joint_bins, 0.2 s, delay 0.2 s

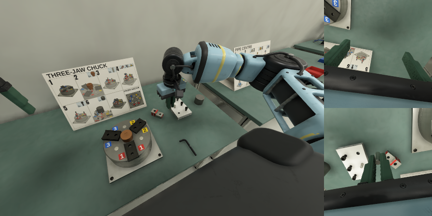R joints 120 47 -89 105 -88 93 -122, 501 -230 149, 1 -2 -100, -1 100 -2, 10. L joints 137 44 -87 93 106 -106 51, 514 252 304, -1 0 -100, 0 100 0, 110. Torso joints 401. Base. Head -26 46. Camera 188 -35 507, 63 -30 -72, -44 -90 0

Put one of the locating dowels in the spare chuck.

132 104 128 132 132 127 156 1 129 128 128 128 128 127 128 255 126 128 128 128 128 128
